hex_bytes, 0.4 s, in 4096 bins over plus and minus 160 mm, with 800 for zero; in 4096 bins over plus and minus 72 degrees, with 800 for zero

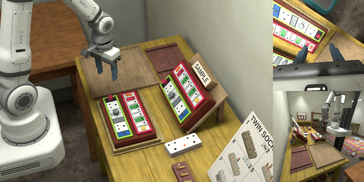R -167 1043 1317, 0 100 0, -79 0 61, 60. Base. Camera 1225, -4 65 76, 100 6 0

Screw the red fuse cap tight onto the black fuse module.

done
